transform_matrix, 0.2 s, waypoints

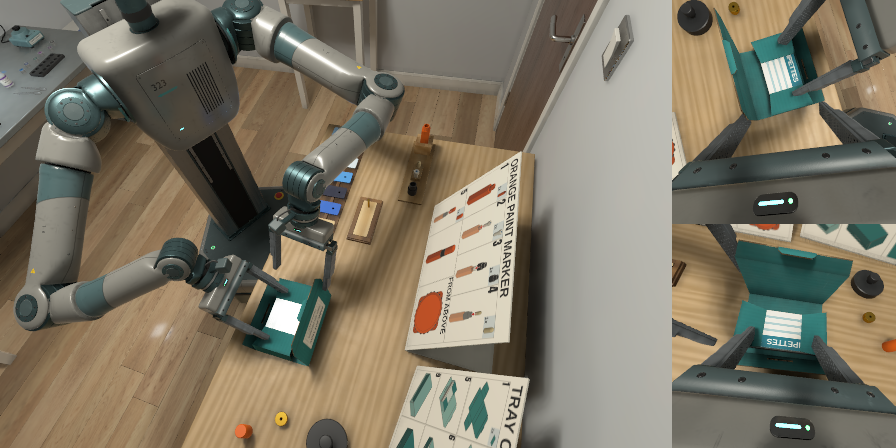R 615 -199 51, 55 29 -78, 48 -88 1, 108. L 607 -91 87, 13 -38 -92, -93 -36 1, 128. Base. Camera 975 -212 867, -44 30 -84, 69 72 -10
right matrix: 0.681 0.479 0.554 0.615 0.378 -0.878 0.295 -0.199 0.627 0.009 -0.779 0.051; gripper: 0.108
left matrix: 0.330 -0.934 0.133 0.607 -0.854 -0.356 -0.379 -0.091 0.401 0.011 -0.916 0.087; gripper: 0.128
base: 0.000 0.000 0.000

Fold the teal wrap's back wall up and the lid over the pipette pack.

right matrix: 0.694 0.475 0.541 0.615 0.375 -0.880 0.291 -0.200 0.614 0.001 -0.789 0.041
left matrix: 0.330 -0.938 0.104 0.586 -0.870 -0.345 -0.352 -0.094 0.366 0.025 -0.930 0.053
